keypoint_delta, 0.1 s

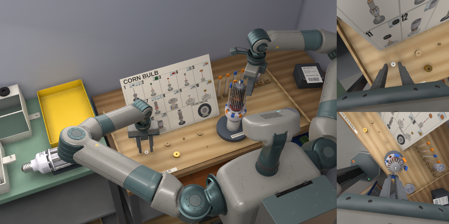R 304 1183 1131, 0 100 0, 39 0 92, 13. L -132 1431 1025, 0 100 0, 99 0 11, 37. Base. Camera 1468, -2 76 65, 100 2 0

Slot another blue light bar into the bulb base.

R500502500502501504498501495 L500500500500500500500500500 B500500500
